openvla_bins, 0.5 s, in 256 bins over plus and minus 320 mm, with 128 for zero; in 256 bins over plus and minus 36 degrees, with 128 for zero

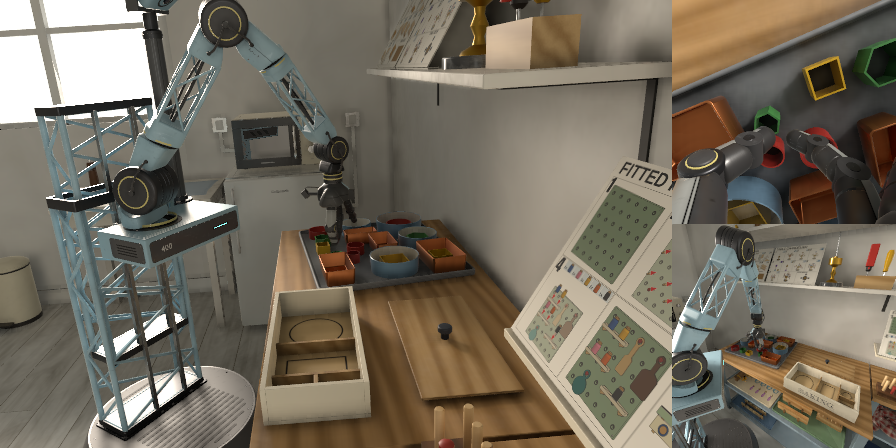R 1 36 1602, 6 94 33, 25 -33 91, 11, tips 0 -22 176, 30 125 157, 0 12 177, -30 125 157. Camera 604, -6 -95 -30

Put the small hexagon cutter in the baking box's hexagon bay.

130 131 127 124 139 133 16 128 128 128 128 128 128 128 128 128 128 128 128
